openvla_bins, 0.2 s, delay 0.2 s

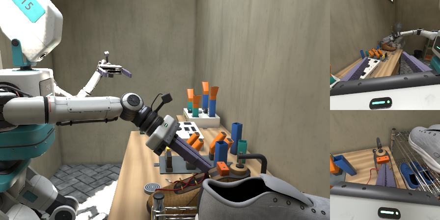R 108 151 651, 79 62 0, -27 34 -90, 3. L -258 -193 1330, 48 34 -80, -86 4 -50, 128. Base. Camera 431, 1 -98 -22

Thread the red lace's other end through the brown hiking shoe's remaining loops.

127 133 131 135 133 135 0 128 128 128 128 128 128 255 128 128 128
